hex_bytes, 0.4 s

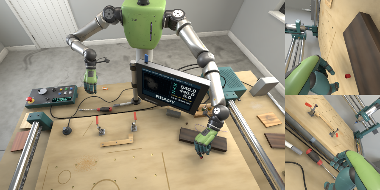R -323 742 629, -13 99 -7, 12 -5 -99, 46, tips 15 16 124, 21 77 125, 4 77 125, -12 78 122, -27 80 110. L 304 759 216, 19 74 -65, 96 -1 27, 11, tips 15 -28 125, 15 -65 126, 7 -43 74, -10 -40 66, -22 -39 60. Camera 884, -1 79 61, 100 1 0

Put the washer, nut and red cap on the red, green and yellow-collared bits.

8008008008008008008418008008008008008008008008008008008008008008008847FE8968057DE804E2A800800800800800800800800800800800800800800800
